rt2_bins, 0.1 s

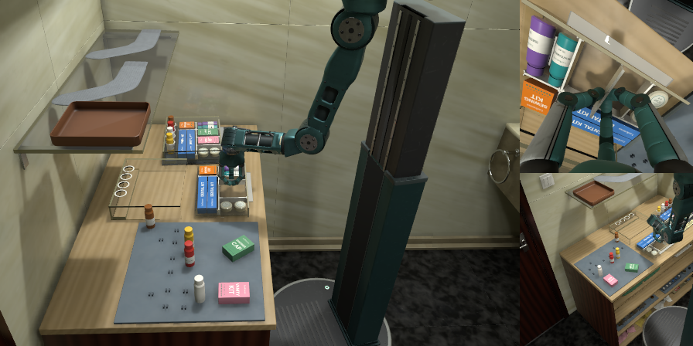R 340 -263 61, -1 -6 -100, 17 98 -6, 0, tips 0 -12 152, 6 3 151, -6 3 151. Base. Camera 592 1033 1014, -22 -79 -57, -97 24 4

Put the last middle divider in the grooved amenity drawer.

0 128 128 126 128 128 128 246 128 128 128 128 128 128 128 128 128 128 128 128
